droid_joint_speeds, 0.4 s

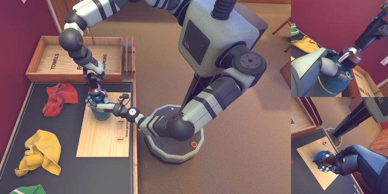R joints 123 -10 4 54 -48 -79 -111, 553 -70 1119, 36 -8 -93, -91 19 -37, 32, tips 12 19 105, 20 63 106, 5 63 105, -8 34 55. L joints 76 16 43 80 -52 21 -6, 553 -73 991, 12 -99 -3, -99 -12 3, 66, tips 16 0 106, 19 -72 106, 5 -84 106, -9 -89 103. Torso joints 826. Base. Camera 582 439 1701, -28 -48 -83, -91 42 6

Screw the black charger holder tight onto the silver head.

[0.20, 0.13, 0.20, 0.40, 0.80, 0.57, 1.29, 0.82, 0.004, 0.026, -0.008, -0.003, -0.018, -0.004, 0.000, -0.016, -0.004, 0.000, 0.000, -0.008, 0.00, 0.00, 0.00, 0.00, 0.00, 0.00, 0.00, 0.37, 0.000, 0.000, 0.000, 0.000, 0.000, 0.000, 0.000, 0.000, 0.000, 0.000, 0.000, 0.000, 0.000, 0.000, 0.000, 0.000]
